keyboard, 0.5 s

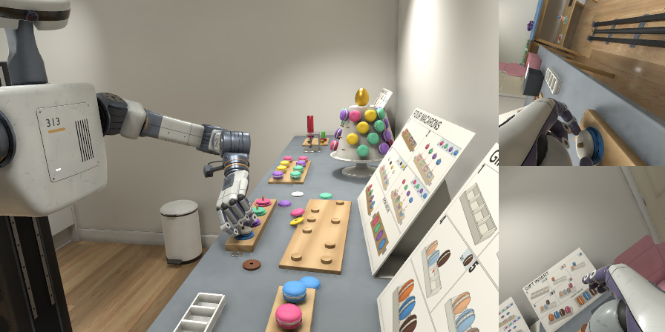R -306 30 313, 78 31 55, 59 -7 -80, 96, tips 15 -12 123, 21 106 124, 4 106 125, -13 107 122, -28 104 102. L -31 348 769, 41 89 -21, 49 -2 87, 19, tips 17 -23 107, 17 -69 108, 7 -45 63, -10 -42 56, -22 -41 51. Base. Camera 377, -2 24 97, 100 7 0

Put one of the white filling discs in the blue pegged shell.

L> z5 thumb 0 10 2 index -1 -10 2
